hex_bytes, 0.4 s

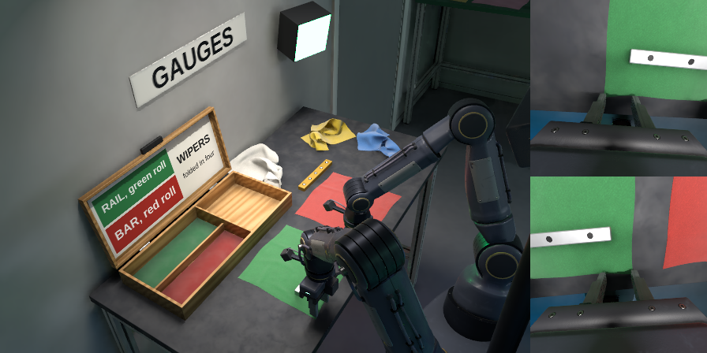R 180 1041 950, 0 100 0, 58 0 82, 42. L 68 1040 791, 0 100 0, 58 0 81, 43. Base. Camera 1068, -4 62 79, 100 7 0

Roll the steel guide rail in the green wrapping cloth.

7FC8048858008008009E98087FB8778008008009CC800800800
